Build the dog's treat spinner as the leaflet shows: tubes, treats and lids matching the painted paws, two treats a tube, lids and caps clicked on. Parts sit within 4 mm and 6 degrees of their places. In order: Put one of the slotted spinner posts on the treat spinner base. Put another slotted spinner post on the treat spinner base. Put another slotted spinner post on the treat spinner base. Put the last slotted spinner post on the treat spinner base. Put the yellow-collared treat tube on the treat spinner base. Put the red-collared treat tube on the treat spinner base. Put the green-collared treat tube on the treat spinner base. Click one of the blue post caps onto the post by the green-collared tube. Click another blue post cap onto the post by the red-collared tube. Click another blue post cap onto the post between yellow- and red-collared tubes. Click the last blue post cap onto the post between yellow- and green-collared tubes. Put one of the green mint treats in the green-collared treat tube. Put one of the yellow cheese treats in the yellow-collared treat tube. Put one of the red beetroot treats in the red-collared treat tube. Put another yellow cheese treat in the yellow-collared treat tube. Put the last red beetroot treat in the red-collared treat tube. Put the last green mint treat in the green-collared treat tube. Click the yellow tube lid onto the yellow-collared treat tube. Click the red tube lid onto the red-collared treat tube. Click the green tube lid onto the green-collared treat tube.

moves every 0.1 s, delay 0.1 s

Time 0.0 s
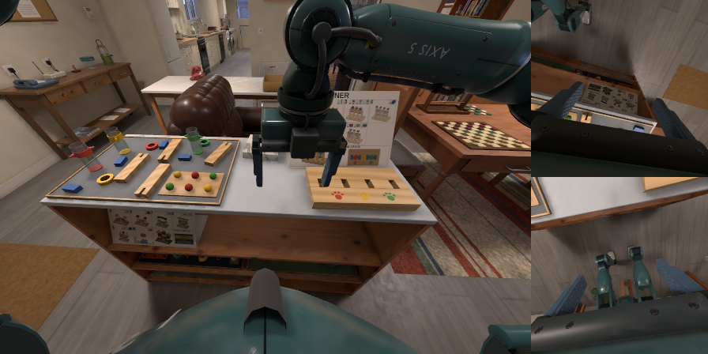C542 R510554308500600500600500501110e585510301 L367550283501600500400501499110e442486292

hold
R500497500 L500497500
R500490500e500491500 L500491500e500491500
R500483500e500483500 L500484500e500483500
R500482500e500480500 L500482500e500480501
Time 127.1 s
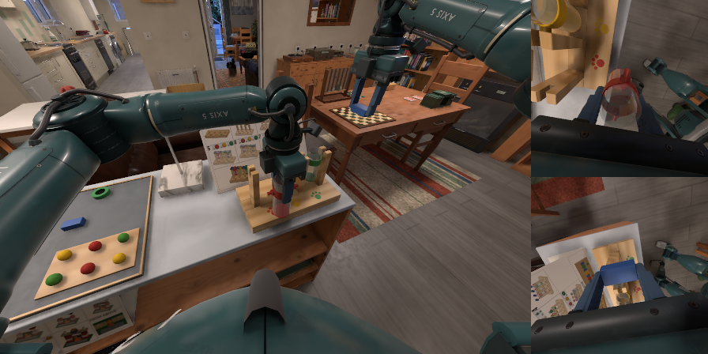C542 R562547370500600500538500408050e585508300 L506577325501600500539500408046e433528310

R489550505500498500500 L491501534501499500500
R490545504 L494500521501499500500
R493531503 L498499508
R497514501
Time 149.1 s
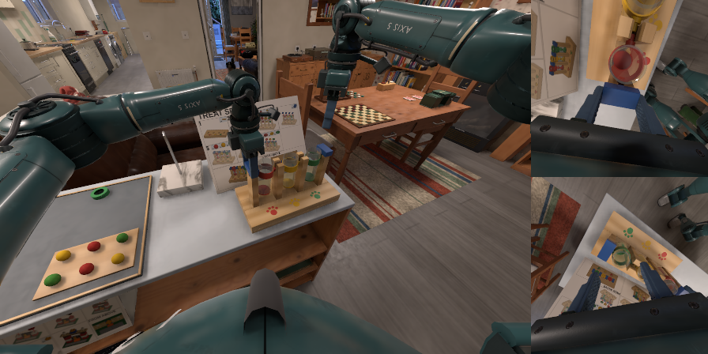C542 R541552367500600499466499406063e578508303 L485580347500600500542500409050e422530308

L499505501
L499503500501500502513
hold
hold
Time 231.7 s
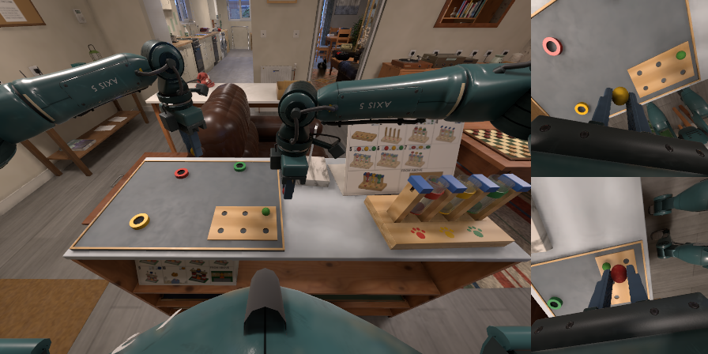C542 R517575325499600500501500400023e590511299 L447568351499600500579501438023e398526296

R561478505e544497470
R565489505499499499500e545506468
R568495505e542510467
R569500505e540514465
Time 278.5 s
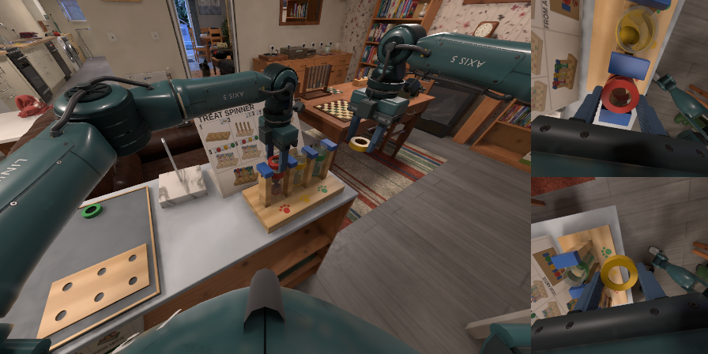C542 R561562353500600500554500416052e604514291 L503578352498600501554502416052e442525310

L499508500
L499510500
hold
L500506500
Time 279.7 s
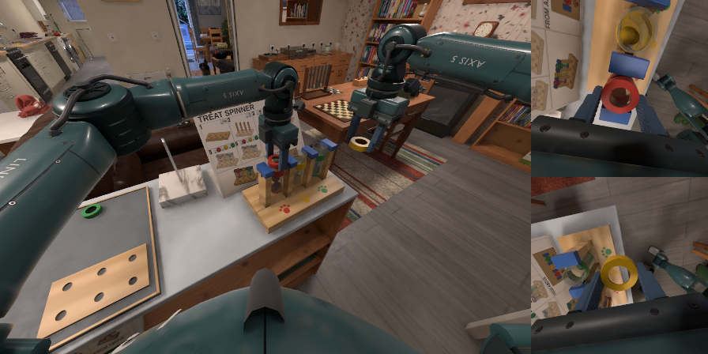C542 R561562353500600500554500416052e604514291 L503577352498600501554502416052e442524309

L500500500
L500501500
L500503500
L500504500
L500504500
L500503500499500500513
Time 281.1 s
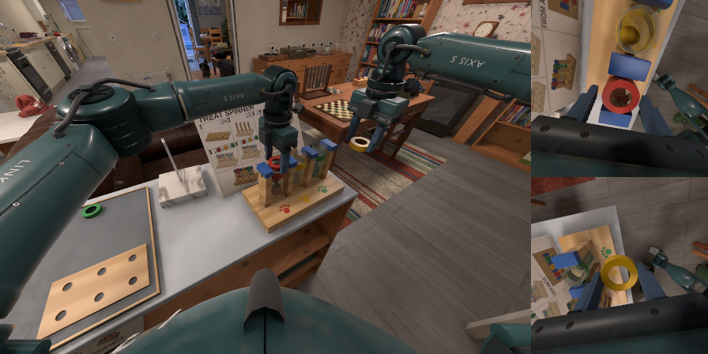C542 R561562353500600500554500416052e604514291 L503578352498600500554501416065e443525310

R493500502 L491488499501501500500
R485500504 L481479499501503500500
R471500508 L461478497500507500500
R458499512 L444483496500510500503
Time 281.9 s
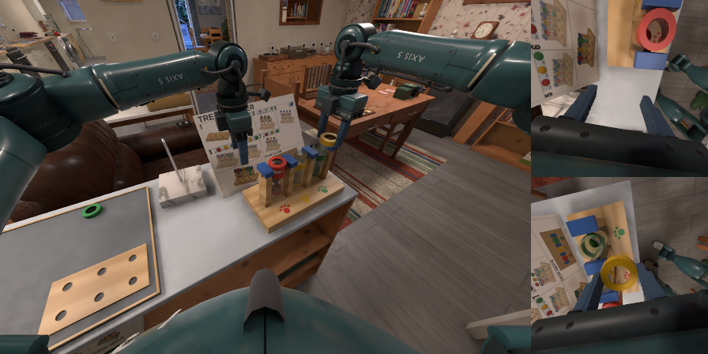C542 R536562360500600499554499416052e582514303 L472567349499600501537501407068e411521302

R465500510 L434494495500512501500
R478500506 L433496495500512501500e456502472
R491500503 L433498495500512501500e460501470
R497500501 L434499496500512500500
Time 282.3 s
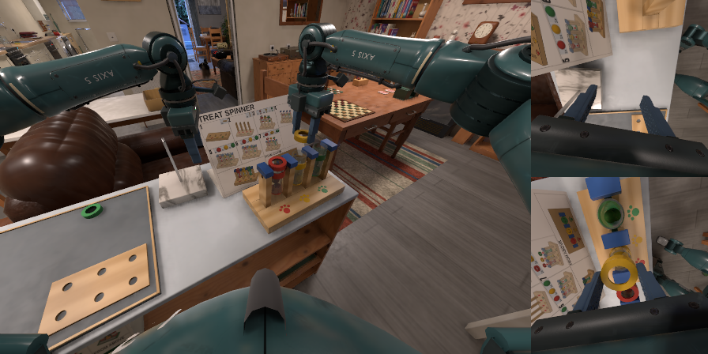C542 R523562363500600500555500416052e572514306 L444565346499600501520501402068e392522291

L434500496500512500500
L434500496500512501500
L433500495500512501500
L434502496500512501500
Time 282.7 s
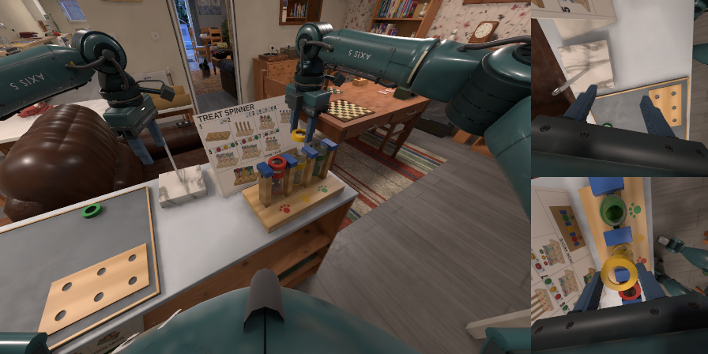C542 R523562363500600500555500416052e572514306 L417564344499600501503501400068e380525278

L436507496500512501500
L439513496500512501500
L442522496500512501500e488507481
L445530497501512501500
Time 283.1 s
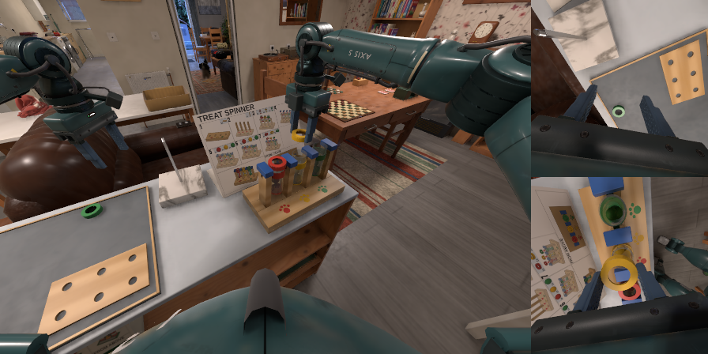C542 R523562363500600500555500416052e572514306 L391568341500600500485500401068e374528269

L449538497501512500500
L451543497500511500500
L452546497500511501500
L453547497501512501500
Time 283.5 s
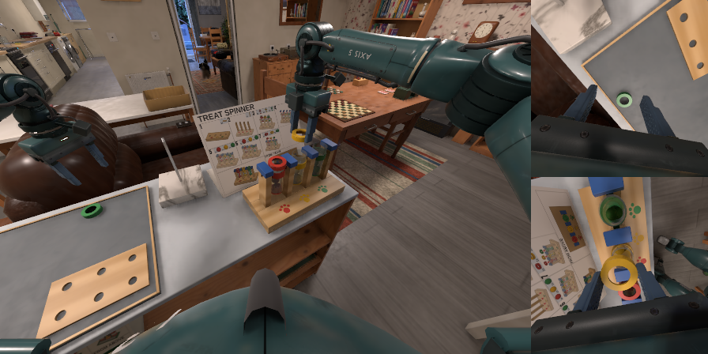C542 R523561363500600500555500416052e572514306 L370584339500600500469500405068e371533265

L455545497501512501500
L458541497500511501500
L468531499500508500500
L480521500501505500500
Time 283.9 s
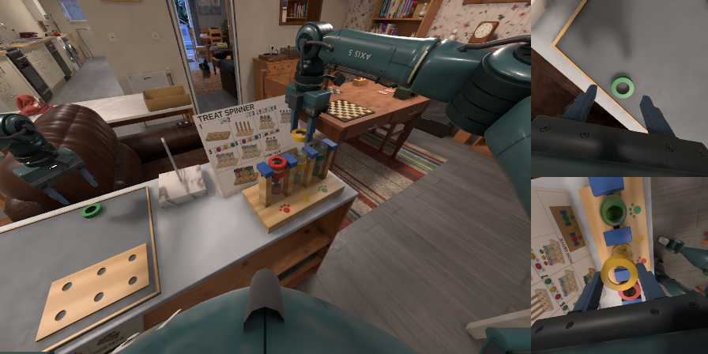C542 R523561363500600500555500416052e572514306 L351602337500600499454499411068e372539267

L491509500
hold
hold
hold
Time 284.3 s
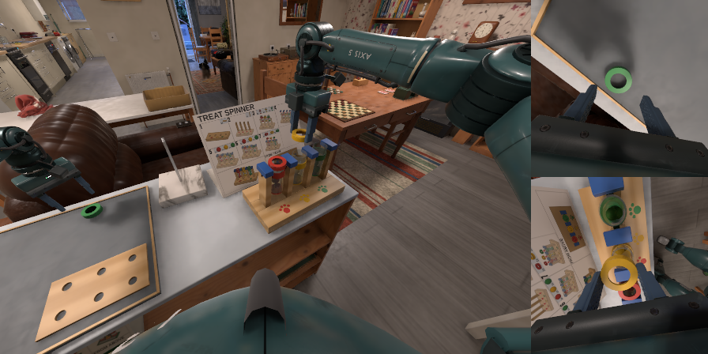C542 R523561363500600500555500416052e572514306 L348605337500600500452500412068e372539267

hold
L501506501
L501514501
L502524502
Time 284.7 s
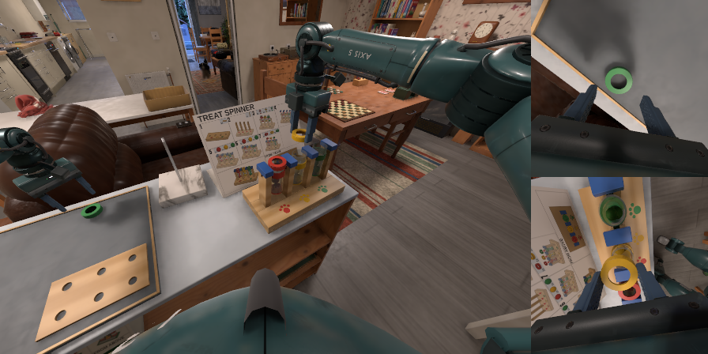C542 R523561363500600500555500416052e572514306 L348607337500600500452500412068e372540267

L503529502
L502528502
L501523501
L500516500
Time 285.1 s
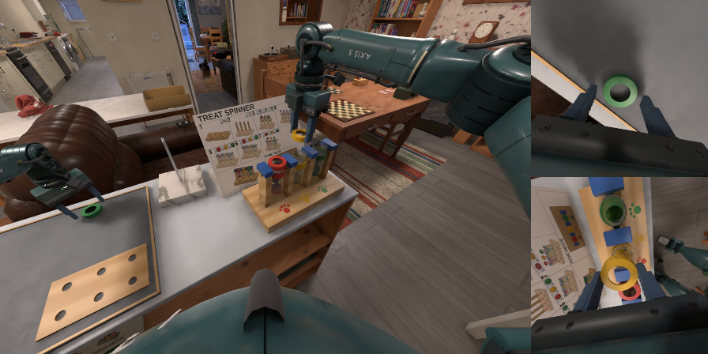C542 R523561363500600500555500416052e572514306 L349619338500600500451500413068e374545270

L500509500
L500504500
L500504500500501500460
L500504500500501500460
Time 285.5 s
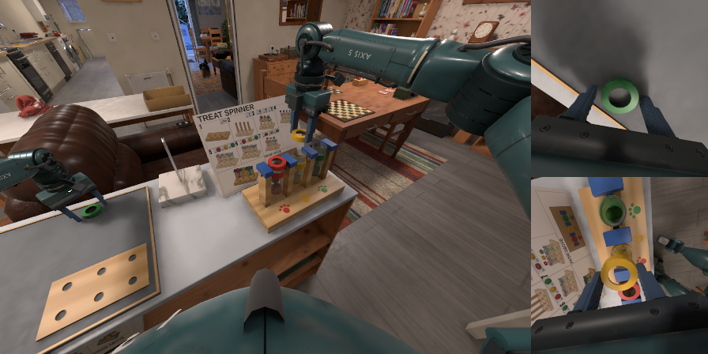C542 R523561363500600500555500416052e572514307 L348621338500600500451500413068e375545271

L500504501500500500460
L502503504501500499460
L503503505501500499460
L503503504501501499490
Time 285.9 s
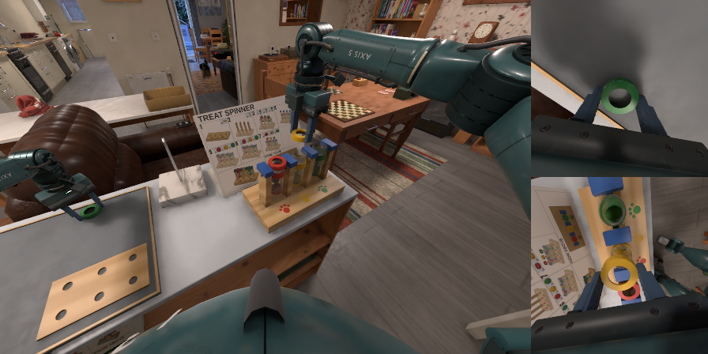C542 R523562363500600500555500416052e572514307 L348621337499600499452498412052e375545271

L502503503501501499490
L502503502501501499490
hold
hold
hold
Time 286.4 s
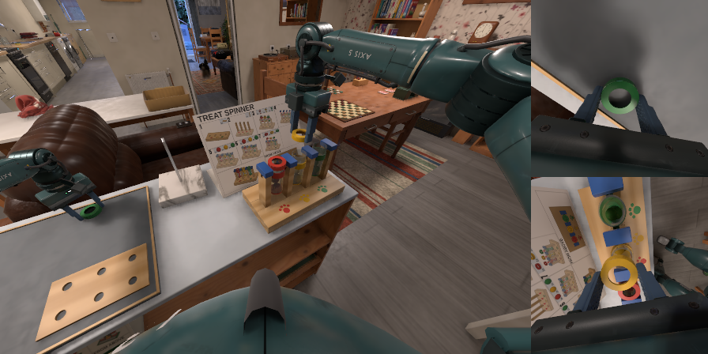C542 R523561363500600500555500416052e572514307 L348621337499600499451499413052e375545271

hold
R500503500500501501500e503498499
R500506500501501504500
R501510499501501507500
R502515498502501510500
R502517497502501513500
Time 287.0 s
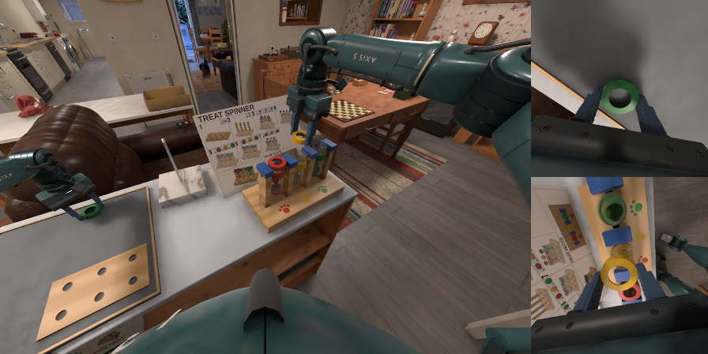C542 R523564363495600501554504416052e576515306 L348621337499600499451499413052e375546271

R502518497502501513500
R502516498501501510500
R501513499501500506500
R500510500501500503500 L502503502
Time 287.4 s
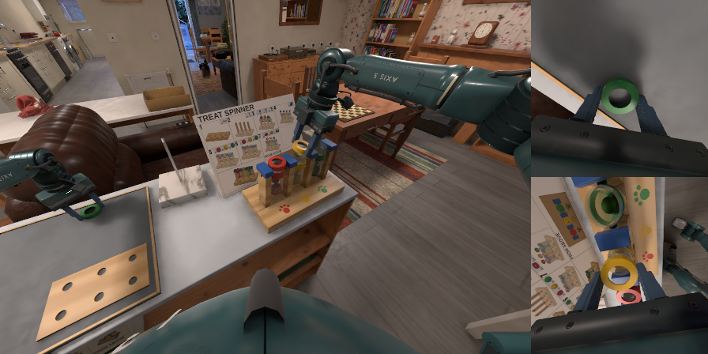C542 R524571362478598504551515415052e586521304 L348621337499600499451499413052e375546271

R500508501
R498505501
hold
R497501501499500498500
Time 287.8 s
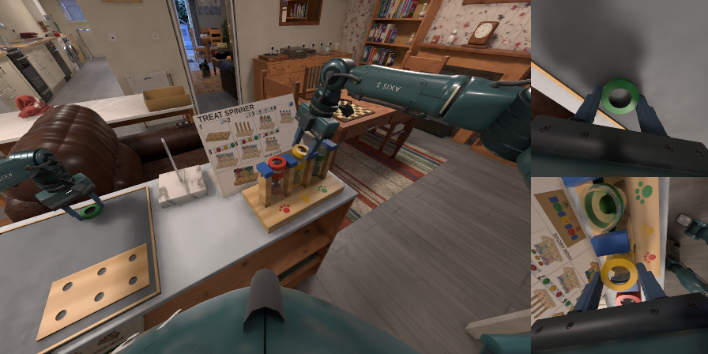C542 R524574362476597505550517415052e588523303 L348621337499600499451498413052e375546271

R497501502499500496500
R497502502498500492500
R498503501497500488500
R498503501497500486500
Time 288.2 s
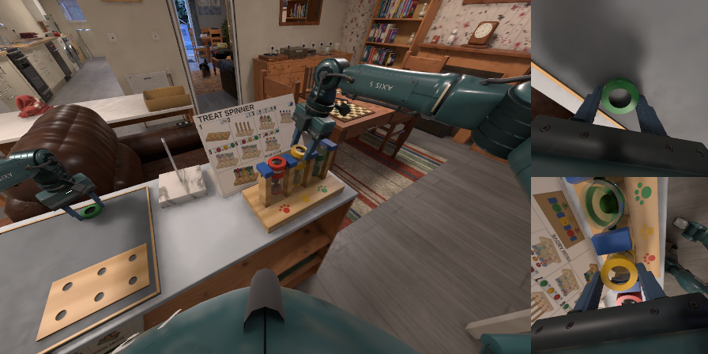C542 R523574362481598504551513415052e585522305 L348621337499600499451498413052e375546271

R499503501497500487500
R500504501498500492500
R501504500499500496500
hold
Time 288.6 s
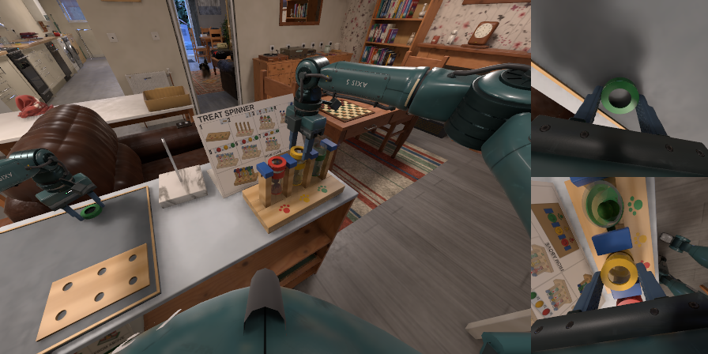C542 R523576362499600500552500415052e575520307 L348621337499600499451499413052e375546271

R500501501
hold
hold
hold
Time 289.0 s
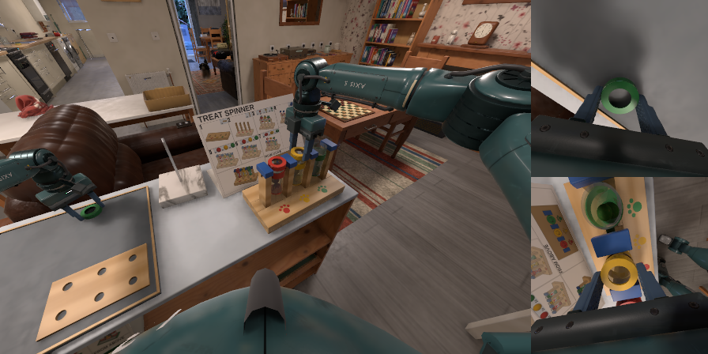C542 R523576362499600500552500415052e575520307 L348621337499600499451499413052e375546271

hold
R499501500
R499501501
R499501501
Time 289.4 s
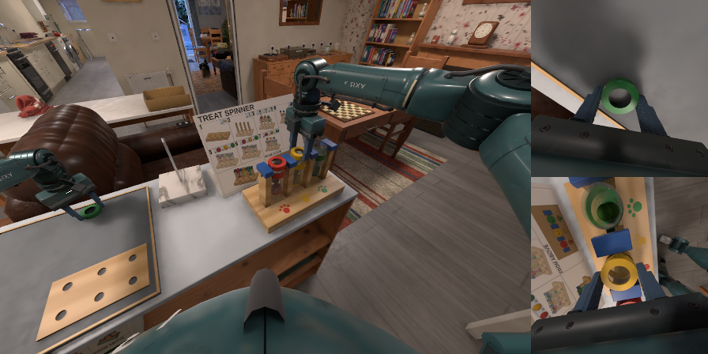C542 R523576362499600500552500415052e575520307 L348621337499600499451499413052e375546271

hold
hold
R499501501
R499503501
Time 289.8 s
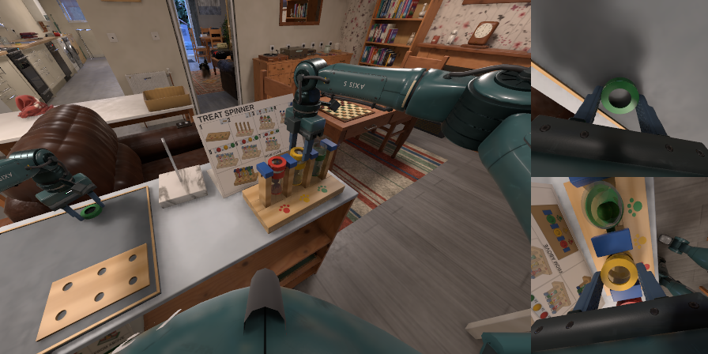C542 R523576362499600500552500415052e575520308 L348621337499600499451499413052e375546271

R500505500
R500507500
R500508501
R499510501
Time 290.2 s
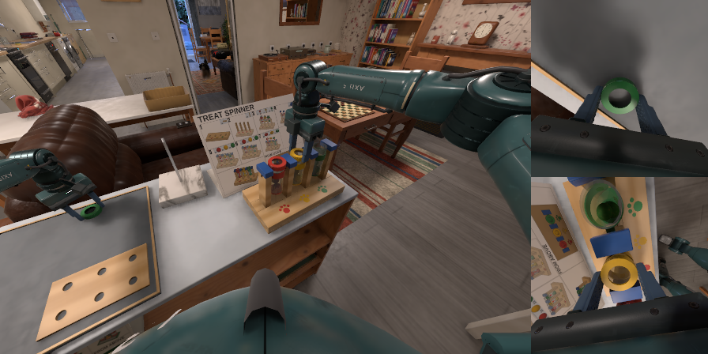C542 R523577362499600500552500415052e575521308 L348621337499600499451499413052e375546272

R500512501
hold
R499509501
R499505501
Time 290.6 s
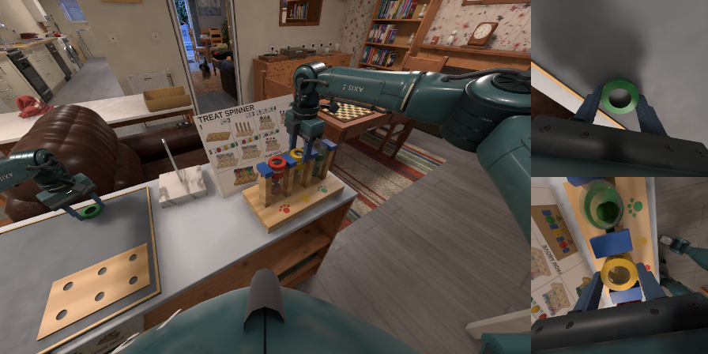C542 R523578362499600500552500415052e575521308 L348621338499600499451499413052e375546272

R499501501
R499497501
R499495501
R499494501
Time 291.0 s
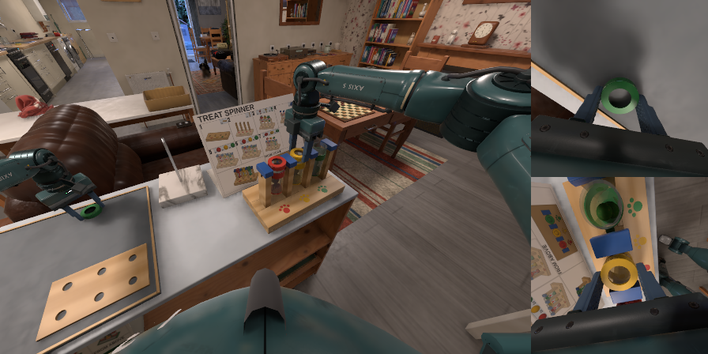C542 R523577362499600499552500415052e575520308 L348621337499600499451498413052e375546271

hold
hold
hold
R500501500 L507488503501498499500
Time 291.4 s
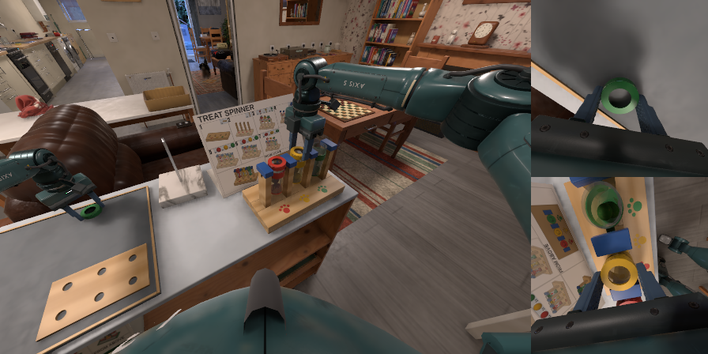C542 R523576362499600499552500415052e575520308 L348621337499600499451499413052e375546271

R500502500 L515474503501495499500
R501503500 L533466503500488500500e492480487
R501504500 L552467503500481500500
R500504500 L563469504499478499500
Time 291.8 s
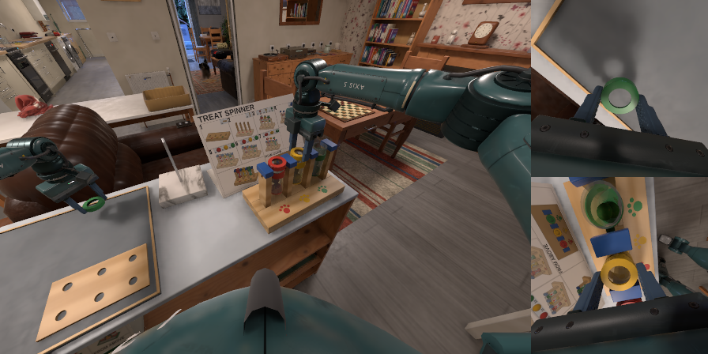C542 R523577362499600500552500415052e575521307 L361610339499600500466500406052e372540267

R500504500500500500514 L563470504499477498500
L563470505499477499500
L564470505499476499500
L565470505499477499500
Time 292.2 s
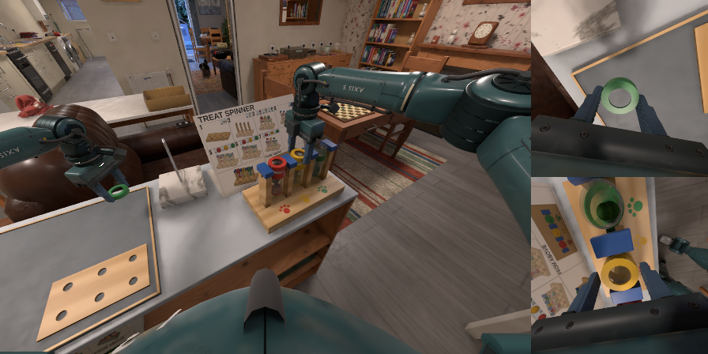C542 R523578362499600500552500415066e576521307 L384599341499600500494500400052e372537267

L564470504499477499500
L563470504499477499500e515488523
R500498500 L563471504499476499500e519484526
R500488500 L564470505499476499500e522485527
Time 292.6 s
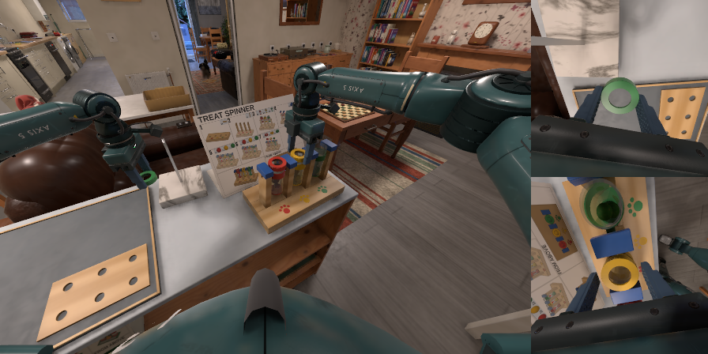C542 R523578362499600500552500415066e576521307 L414585344499600500531500405052e379531278

R500477500 L563471504499476499500e526487529
R500470500 L564470504499477499500e531484530
R500472500 L563471505499477499500e535484530
R500482500 L561471505499477500500
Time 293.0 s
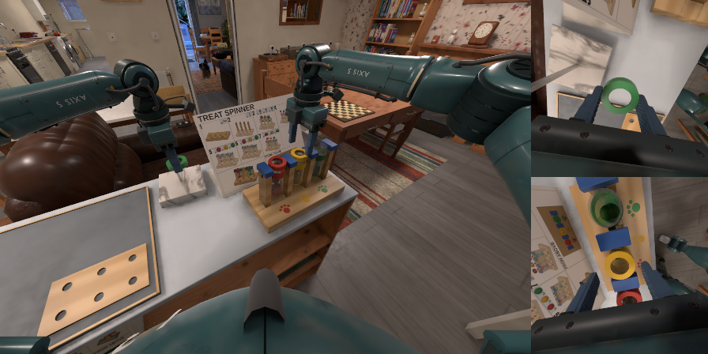C542 R523567362499600500552500415066e574516307 L440572347500600500561500420052e392524291

L556474505499479500500
R500500500 L543480503500484500500
L528487502500489499500
L513494501
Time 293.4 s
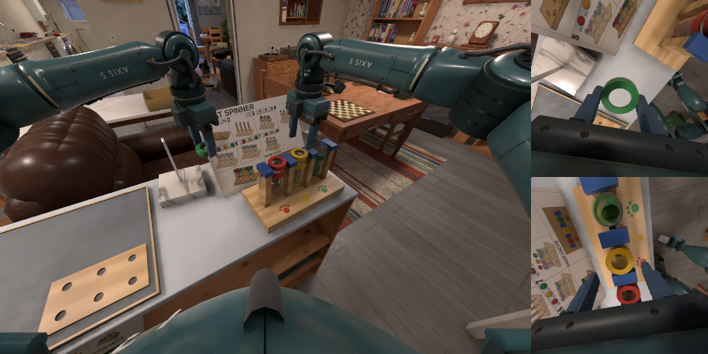C542 R523565362499600500552500415066e574515306 L458563349499600500578500437052e404519299

hold
L500500500
hold
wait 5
B501499497
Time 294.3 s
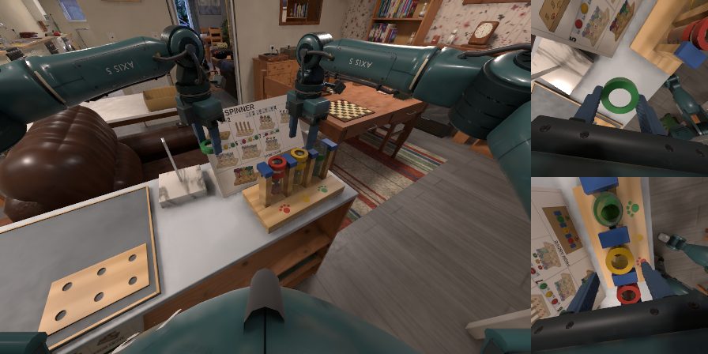C542 R523565362499600500552500415066e574515306 L459563349500600500579500438052e405519299

B506493488
R501500500 B513485474
B519477460
B524470450
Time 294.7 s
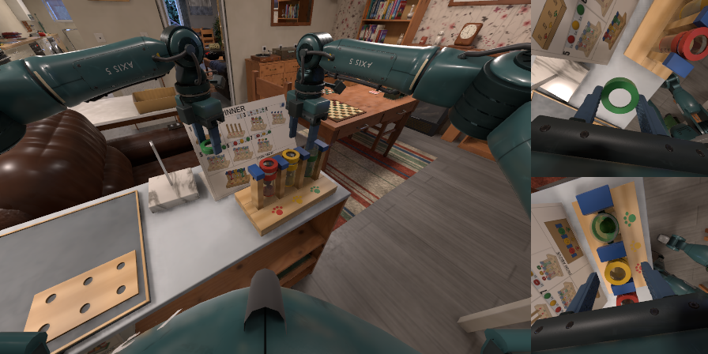C542 R523565362500600500552500415066e575515306 L460563349500600500579500438052e406519299

B527466443
B528464440
B527465440
B525467444
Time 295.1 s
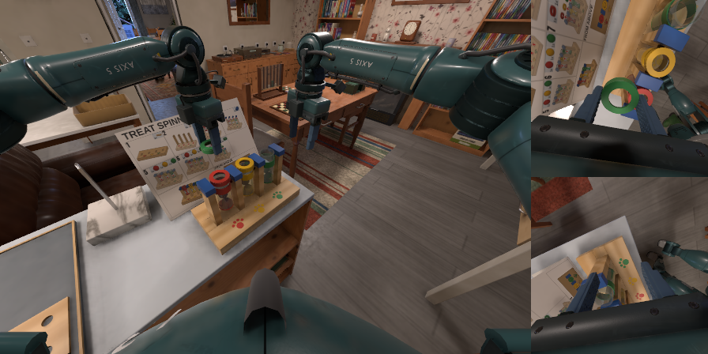C542 R523565362499600499552500415066e574515306 L459563349500600499579500438052e405519299

B522472452
B517479463
B512486475
hold
